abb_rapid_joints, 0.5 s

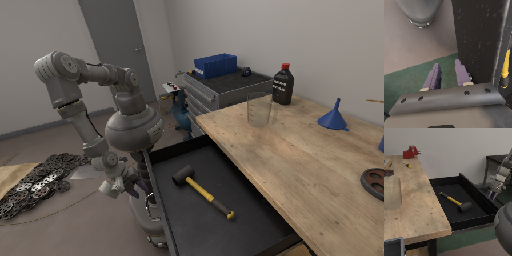R joints 80 61 18 111 9 18 -34, 261 -330 793, 24 25 -94, 66 66 34, 36. Torso joints 190. Camera 757 -714 1417, -40 76 -51, 91 40 -12
MoveAbsJ [80.3,61.4,17.5,111.5,8.8,17.6,-34.1], vmax, fine, tool0;
g_MoveTo 35.8;
Set_torso [189.5];

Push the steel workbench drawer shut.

MoveAbsJ [80.2,61.7,17.5,111.4,8.7,17.1,-34.1], vmax, fine, tool0;
